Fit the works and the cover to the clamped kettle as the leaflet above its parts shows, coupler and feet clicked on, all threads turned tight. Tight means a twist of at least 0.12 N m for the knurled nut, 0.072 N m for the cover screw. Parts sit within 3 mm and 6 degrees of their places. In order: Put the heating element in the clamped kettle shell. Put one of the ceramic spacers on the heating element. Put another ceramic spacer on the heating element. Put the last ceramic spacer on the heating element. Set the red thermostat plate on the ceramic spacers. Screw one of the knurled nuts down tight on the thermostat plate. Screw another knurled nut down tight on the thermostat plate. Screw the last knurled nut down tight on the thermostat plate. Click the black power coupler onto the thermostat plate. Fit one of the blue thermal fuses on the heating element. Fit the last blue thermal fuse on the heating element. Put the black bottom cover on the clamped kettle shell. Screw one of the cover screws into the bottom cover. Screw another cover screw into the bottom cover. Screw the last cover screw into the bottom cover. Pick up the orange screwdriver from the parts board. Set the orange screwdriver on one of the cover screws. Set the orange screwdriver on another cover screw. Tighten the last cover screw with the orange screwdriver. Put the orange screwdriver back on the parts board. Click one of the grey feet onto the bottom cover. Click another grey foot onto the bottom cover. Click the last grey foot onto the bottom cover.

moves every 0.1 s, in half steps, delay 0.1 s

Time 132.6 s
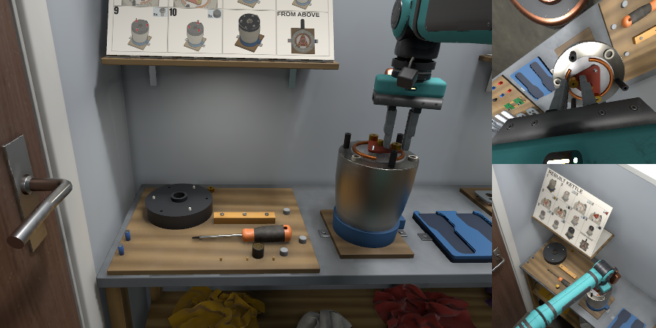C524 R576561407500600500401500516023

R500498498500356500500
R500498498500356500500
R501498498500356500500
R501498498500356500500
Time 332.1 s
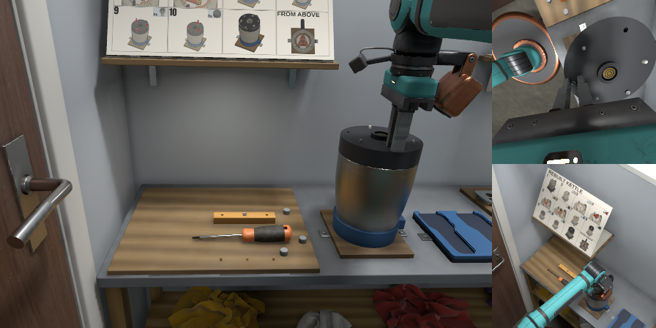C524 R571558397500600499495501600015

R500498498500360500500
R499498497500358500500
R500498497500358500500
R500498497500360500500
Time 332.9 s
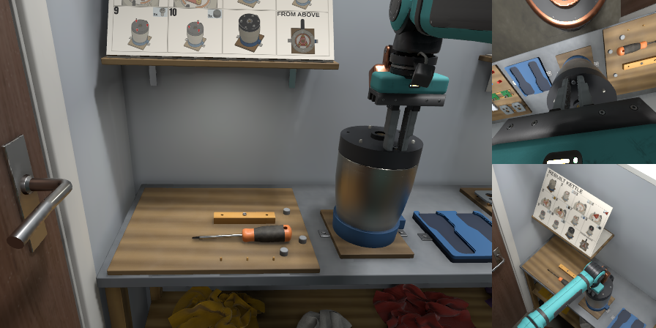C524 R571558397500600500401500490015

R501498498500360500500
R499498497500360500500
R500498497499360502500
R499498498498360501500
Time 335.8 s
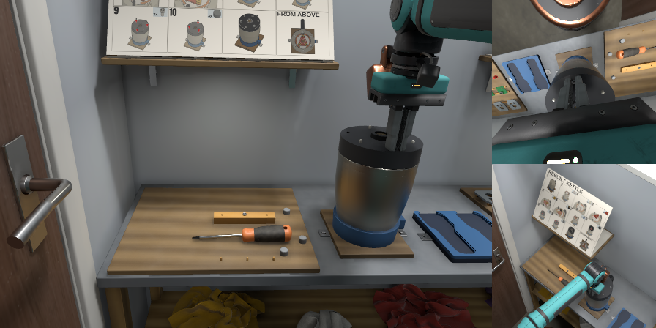C524 R571558397500600500400500504008

R498498499500644500500
R499498498500644500500
R498498497500644500500
R497498497500644500500
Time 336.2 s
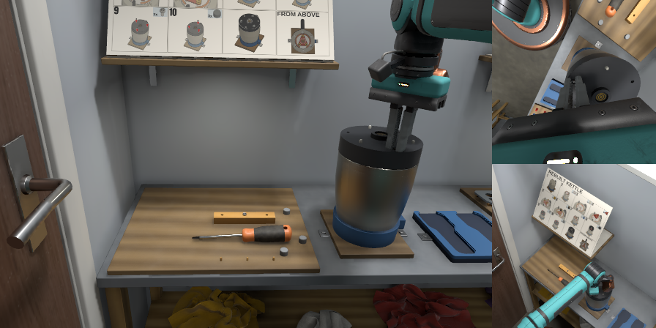C524 R572558397500600500435500576008

R496498498500644500500
R496498499500644500500
R496498500500644500500
R498498498500644500500
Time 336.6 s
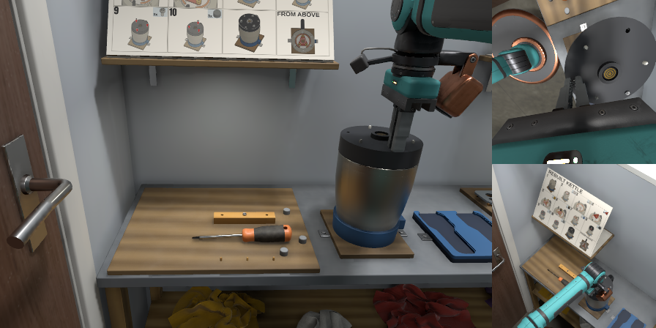C524 R572558396500600500512500599008

R497498499500644500500
R497498499500636500500
R497498500500608500500
R497498500500572500510
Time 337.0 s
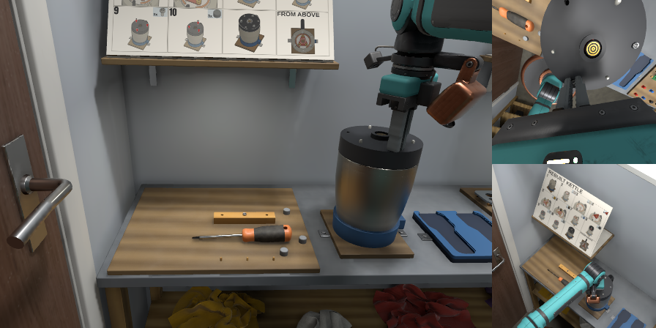C524 R572558396500600500581500558008

R497498501500536500507
hold
hold
R501498498500490500500
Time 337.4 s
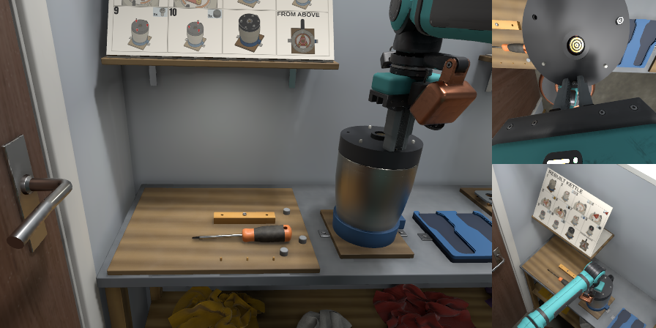C524 R571558397500600500595500530015

R501498498500450500500
R499498497500408500500
R499498497500374500500
R499498497500364500500
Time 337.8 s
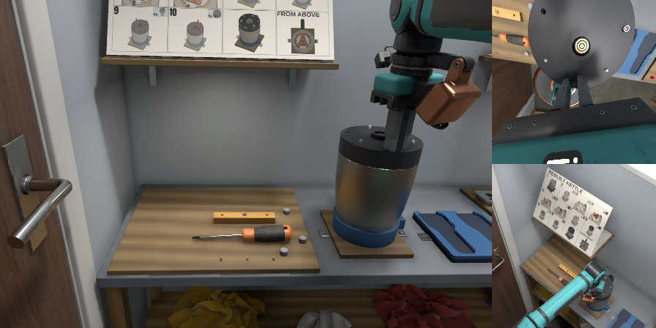C524 R571558397500600500587500550015

R500498497500360500500
R500498497500360500500
R499498498500360500500
R499498498502360499500
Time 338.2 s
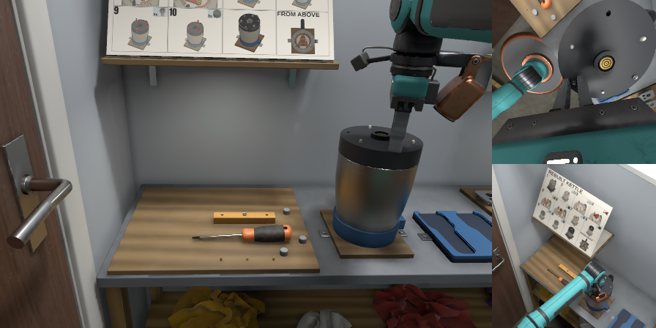C524 R571558397500600499525501597015

R500498498502360500500
R501498496502360500500
R499498497500360500500
R499498497500360500500
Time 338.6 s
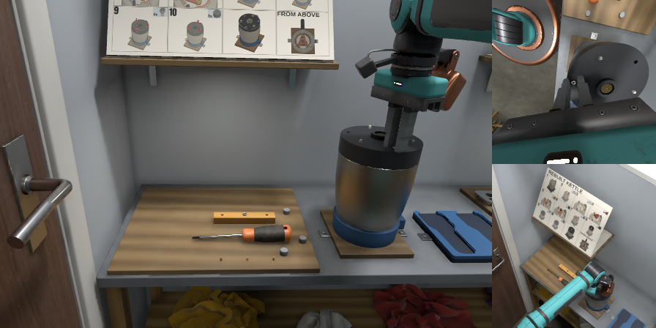C524 R571558397500600500447500585015

R499498499500358500500
R500498497500360500500
R499498498500360500500
R500498498500360500500
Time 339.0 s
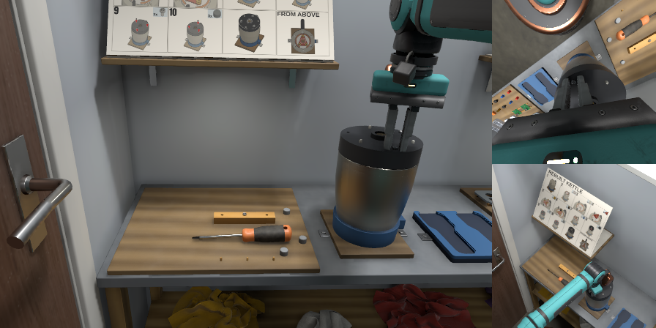C524 R571558397500600500402500520015

R500498498500360500500
R500498498500360500500
R499498497500360500500
R499500497499360502500
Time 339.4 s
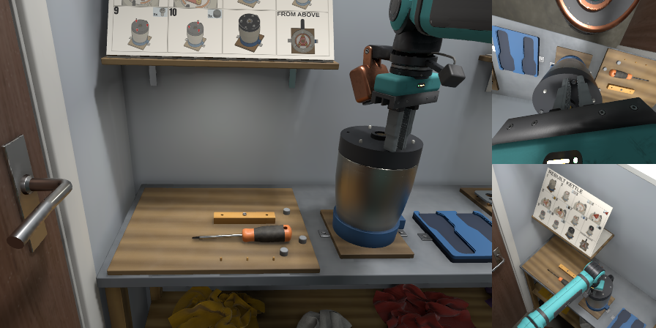C524 R571558397500600500418500443015

R500498497499360501500
R501498497500364500500
R499498498500382500500
R500498498500410500500
